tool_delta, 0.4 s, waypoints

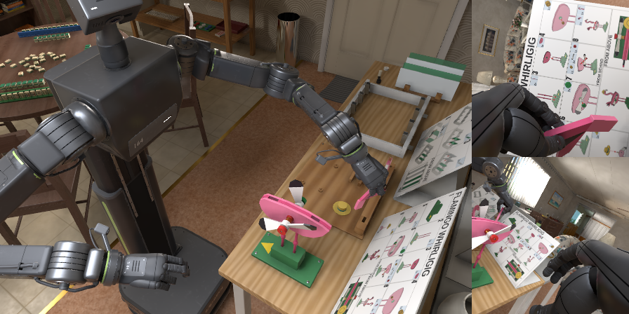R -157 672 352, 43 88 21, 90 -42 -11, 36, tips 13 15 105, 20 64 106, 5 64 105, -8 34 55, -18 32 50. L 335 732 608, 42 89 19, -42 0 91, 3, tips 13 -29 104, 21 -44 106, 5 -46 105, -8 -35 47, -18 -35 43. Base. Camera 981, -3 70 71, 100 4 0

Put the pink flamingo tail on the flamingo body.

R500500500500500500501t500500500r500500500l500500500 L552447355532498554497t503486495i497508497m500506497r500500500l501501501 B500500500
